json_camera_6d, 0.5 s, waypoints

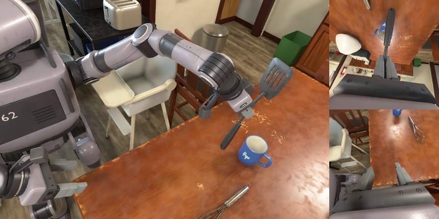R -225 168 523, 54 21 81, 57 62 -54, 60. L 239 6 603, 59 45 67, -27 -66 70, 8. Camera 703, 7 -68 -73
{"right": {"position": [-0.225, 0.168, 0.523], "rotation": [0.615, -0.760, -0.212, 0.574, 0.615, -0.540], "gripper": 0.060}, "left": {"position": [0.239, 0.006, 0.603], "rotation": [-0.757, 0.595, 0.270, -0.274, -0.665, 0.695], "gripper": 0.008}}

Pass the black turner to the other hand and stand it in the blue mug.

{"right": {"position": [-0.225, 0.168, 0.523], "rotation": [0.614, -0.760, -0.212, 0.574, 0.615, -0.541], "gripper": 0.060}, "left": {"position": [0.311, -0.004, 0.607], "rotation": [-0.457, 0.652, 0.605, -0.165, -0.730, 0.663], "gripper": 0.000}}
